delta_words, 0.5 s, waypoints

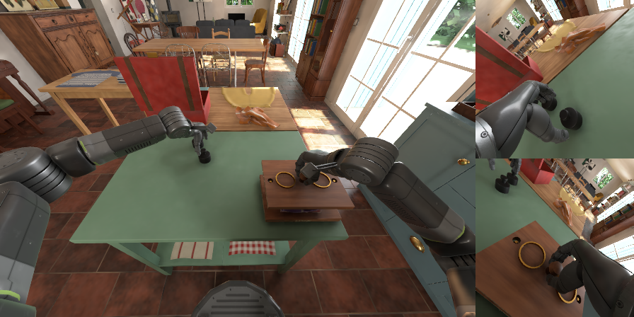R 214 407 317, 2 100 5, -19 -5 98, 20, tips 15 29 124, 24 63 125, 7 64 125, -10 42 56, -22 42 51. L -151 433 513, 1 99 10, -13 11 -99, 77, tips 14 -1 124, 21 -93 126, 4 -92 125, -12 -93 121, -28 -93 108. Base. Head 0 40. Camera 530, 0 71 70, 100 0 0

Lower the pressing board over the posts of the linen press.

R down 11 tipaway 0 close 15t502519494i498490497m500490496r500500500l501499501 L right 0 tipaway 0t500500500i500500500m500500500l500499500 B500500500
